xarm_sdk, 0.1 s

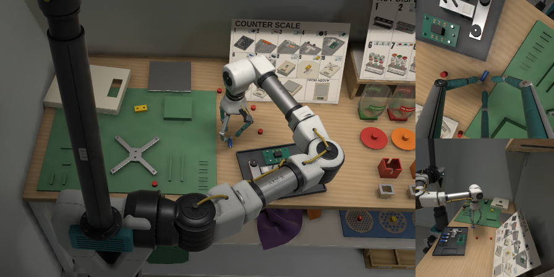R 550 -302 837, 0 0 -100, -4 100 0, 36, tips 0 -25 199, 21 12 199, -21 12 200. Base. Camera -441 -217 2161, 59 -1 -81, 5 -100 5
arm.set_servo_cartesian([550.4, -301.7, 836.8, -179.9, -0.2, -177.7])
arm.set_gripper_position(176)
arm.move_thumb(0.0, -24.6, 199.1)
arm.move_index(21.2, 12.4, 199.3)
arm.move_middle(-21.0, 12.3, 199.8)
base.move(0.0, 0.0, 0.0)

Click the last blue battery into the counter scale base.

arm.set_servo_cartesian([551.1, -301.4, 832.7, -180.0, 0.0, -177.7])
arm.move_index(20.9, 12.2, 199.2)
arm.move_middle(-20.9, 12.2, 199.9)
base.move(0.0, -0.1, 0.0)
